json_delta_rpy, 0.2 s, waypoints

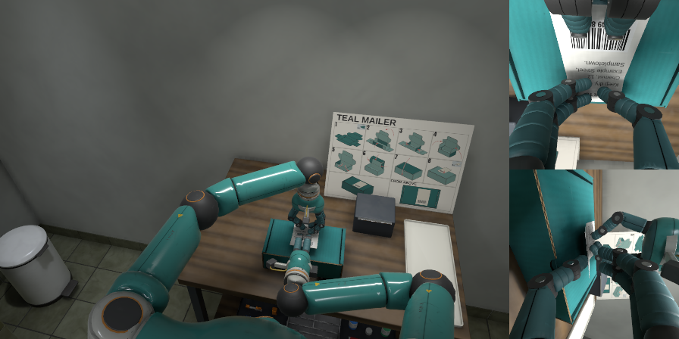R 499 -15 912, 94 4 -33, 33 2 94, 12, tips 0 -16 146, 12 13 146, -12 13 146. L 583 -10 890, 5 0 -100, -4 100 0, 7, tips 0 13 143, 12 -11 144, -12 -11 144. Base. Camera -189 -107 1791, 72 23 -65, 26 -96 -6

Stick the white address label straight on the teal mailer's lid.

{"right": {"position": {"x": -3.1, "y": 0.1, "z": 0.3}, "grip": 0.14, "thumb": {"thumb_x": 0.0, "thumb_y": -3.4, "thumb_z": -1.0}, "index": {"index_x": 0.0, "index_y": 2.5, "index_z": 0.0}, "middle": {"middle_x": 0.0, "middle_y": 2.5, "middle_z": 0.0}}, "left": {"position": {"x": -0.4, "y": 0.9, "z": -6.7}, "rotation": {"roll": 0.0, "pitch": 0.2, "yaw": 0.0}, "grip": 0.12, "thumb": {"thumb_x": 0.0, "thumb_y": 3.5, "thumb_z": 2.0}, "index": {"index_x": 0.0, "index_y": -3.4, "index_z": 2.0}, "middle": {"middle_x": 0.0, "middle_y": -3.4, "middle_z": 2.0}}, "base": {"forward": 0.0, "left": 0.1, "turn_left": 0.0}}
